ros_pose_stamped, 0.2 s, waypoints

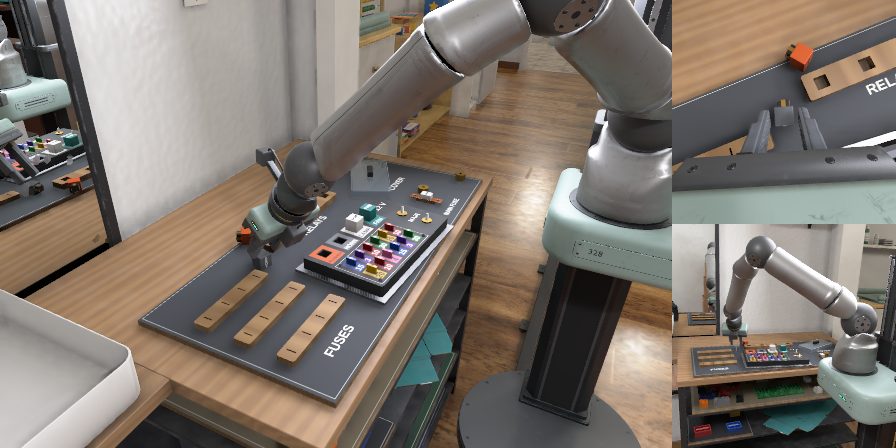R 345 -528 54, -17 -55 -82, -95 31 0, 33. Base. Camera 948 -71 521, -77 -41 -49, -47 88 0
pose: {position: {x: 0.3453, y: -0.5278, z: 0.0542}, orientation: {x: 0.562, y: -0.771, z: 0.177, w: 0.242}}
gripper: {position: 0.0329}
base: {forward: 0.0000, left: 0.0000, turn_left: 0.000}

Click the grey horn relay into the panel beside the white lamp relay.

pose: {position: {x: 0.3458, y: -0.5287, z: 0.0422}, orientation: {x: 0.561, y: -0.771, z: 0.178, w: 0.242}}
base: {forward: -0.0001, left: 0.0000, turn_left: 0.000}
